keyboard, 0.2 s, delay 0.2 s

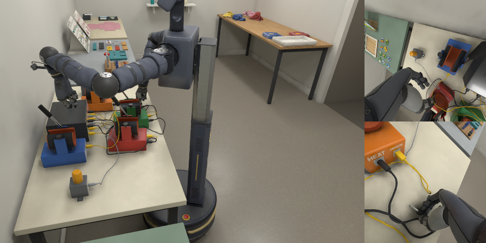R -256 889 1655, 9 93 -36, -35 37 86, 10, tips 15 35 124, 23 60 125, 5 59 126, -10 40 62, -21 39 56. L -468 578 1110, 35 74 57, 1 -61 79, 29, tips 15 -25 124, 23 -68 126, 6 -69 125, -10 -40 66, -22 -39 59. Base. Camera 1711, 2 52 85, 100 -4 0

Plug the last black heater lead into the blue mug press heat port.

R> x10 ring 0 1 -1 little -1 0 -2
